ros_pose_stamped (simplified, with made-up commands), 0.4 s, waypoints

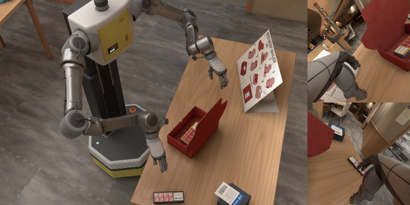R 629 -278 119, -1 0 -100, 84 -54 -1, 86, tips 10 0 134, 26 102 136, 7 102 135, -11 43 71. L 581 284 163, 9 0 -100, -98 17 -9, 75, tips 11 -6 134, 26 -96 135, 7 -97 135, -11 -43 71. Base. Camera 1189 -867 1592, -43 45 -78, 76 64 -5
right_pose: {position: {x: 0.6294, y: -0.2779, z: 0.1186}, orientation: {x: -0.879, y: -0.477, z: 0.002, w: 0.002}}
right_gripper: {position: 0.0858}
right_thumb: {thumb_x: 0.0103, thumb_y: -0.0003, thumb_z: 0.1339}
right_index: {index_x: 0.0261, index_y: 0.1015, index_z: 0.1358}
right_middle: {middle_x: 0.0070, middle_y: 0.1020, middle_z: 0.1353}
right_ring: {ring_x: -0.0107, ring_y: 0.0432, ring_z: 0.0711}
left_pose: {position: {x: 0.5807, y: 0.2843, z: 0.1629}, orientation: {x: -0.642, y: 0.766, z: -0.029, w: 0.032}}
left_gripper: {position: 0.0746}
left_thumb: {thumb_x: 0.0112, thumb_y: -0.0056, thumb_z: 0.1339}
left_index: {index_x: 0.0258, index_y: -0.0964, index_z: 0.1353}
left_middle: {middle_x: 0.0070, middle_y: -0.0965, middle_z: 0.1351}
left_ring: {ring_x: -0.0106, ring_y: -0.0434, ring_z: 0.0709}
base: {forward: 0.0000, left: 0.0000, turn_left: 0.000}

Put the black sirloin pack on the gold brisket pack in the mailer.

right_pose: {position: {x: 0.7506, y: -0.3711, z: 0.0796}, orientation: {x: -0.937, y: -0.350, z: 0.001, w: -0.001}}
right_gripper: {position: 0.0859}
right_thumb: {thumb_x: 0.0101, thumb_y: -0.0002, thumb_z: 0.1340}
right_index: {index_x: 0.0260, index_y: 0.1017, index_z: 0.1357}
right_middle: {middle_x: 0.0069, middle_y: 0.1018, middle_z: 0.1353}
right_ring: {ring_x: -0.0107, ring_y: 0.0432, ring_z: 0.0712}
left_pose: {position: {x: 0.5805, y: 0.2843, z: 0.1630}, orientation: {x: -0.642, y: 0.766, z: -0.029, w: 0.032}}
left_gripper: {position: 0.0745}
left_thumb: {thumb_x: 0.0113, thumb_y: -0.0050, thumb_z: 0.1338}
left_index: {index_x: 0.0258, index_y: -0.0966, index_z: 0.1353}
left_middle: {middle_x: 0.0069, middle_y: -0.0960, middle_z: 0.1352}
left_ring: {ring_x: -0.0106, ring_y: -0.0435, ring_z: 0.0709}
base: {forward: 0.0002, left: -0.0001, turn_left: 0.000}
